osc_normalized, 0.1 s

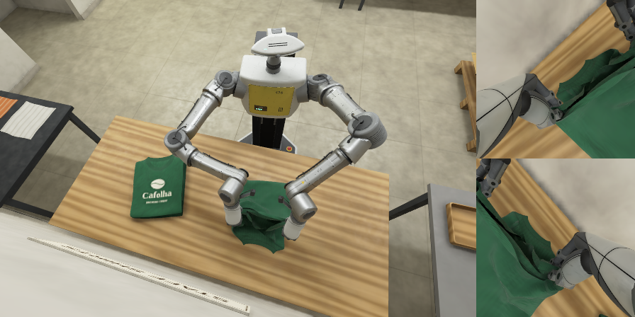R 682 -93 141, -35 -4 -94, 93 10 -35, 0, tips 17 41 134, 26 54 136, 8 55 138, -11 52 132. L 704 137 142, -34 9 -94, -90 24 35, 0, tips 18 -46 132, 27 -55 136, 7 -52 136, -11 -51 132. Base. Camera 937 9 1220, -44 -12 -89, -14 99 -6

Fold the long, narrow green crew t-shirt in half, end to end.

[0.043, -0.006, -0.058, 0.002, 0.017, -0.010, 1.00, 0.000, 0.000, 0.000, 0.000, 0.000, 0.000, 0.000, 0.000, 0.000, 0.000, 0.000, 0.000, 0.045, -0.009, -0.068, 0.012, 0.012, -0.006, 1.00, 0.000, 0.001, -0.006, 0.000, 0.000, 0.000, 0.000, 0.000, 0.000, 0.000, 0.000, 0.000, 0.000, 0.000, 0.000]
